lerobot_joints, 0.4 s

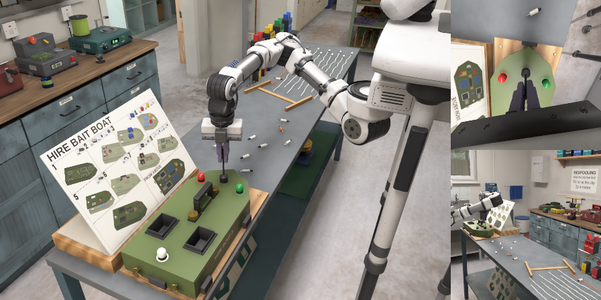R joints 31 111 -81 117 -67 88 156, 591 219 167, 0 0 -100, -93 -36 0, 6. Torso joints 633. Base. Camera 164 1027 790, 39 -74 -55, -89 -45 -2
{"j1.pos": 30.7, "j2.pos": 111.3, "j3.pos": -81.0, "j4.pos": 117.0, "j5.pos": -66.9, "j6.pos": 87.9, "j7.pos": 156.4, "grip.pos": 6, "t1.pos": 632.8, "forward.pos": 0.0, "left.pos": 0.0, "turn_left.pos": 0.0}

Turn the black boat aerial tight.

{"j1.pos": 29.8, "j2.pos": 107.2, "j3.pos": -78.7, "j4.pos": 116.7, "j5.pos": -69.5, "j6.pos": 92.3, "j7.pos": 131.8, "grip.pos": 15, "t1.pos": 632.0, "forward.pos": -0.1, "left.pos": -0.1, "turn_left.pos": 0.0}
